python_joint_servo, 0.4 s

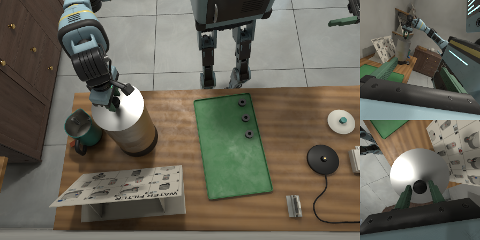R joints 126 65 -108 77 -81 100 -60, 460 -516 378, 0 -1 -100, 94 -34 0, 43. L joints 38 47 -1 123 -48 73 -30, 324 182 469, -7 -99 -9, -99 6 12, 110. Torso joints 514. Base. Camera 869 -331 1148, -37 1 -93, 18 98 -6
right.servo_j([2.203, 1.136, -1.877, 1.340, -1.414, 1.752, -1.042])
right.gripper.move(0.043)
left.servo_j([0.658, 0.816, -0.018, 2.143, -0.845, 1.269, -0.531])
left.gripper.move(0.110)
torso.move(0.514)
base.move(0.000, 0.000, 0.000)

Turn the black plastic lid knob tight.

right.servo_j([2.207, 1.140, -1.883, 1.344, -1.411, 1.746, -1.697])
